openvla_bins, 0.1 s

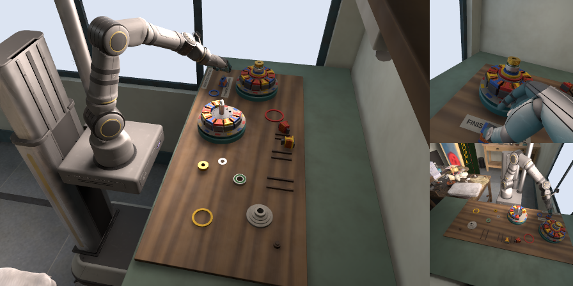R 31 -292 1277, 18 23 96, 94 23 -24, 21, tips 13 16 104, 13 63 105, 5 36 62. Base. Camera 765, 0 -72 -69

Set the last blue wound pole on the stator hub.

129 134 134 128 128 128 66 128 128 128 128 128 128 128 128 128 128 128 128
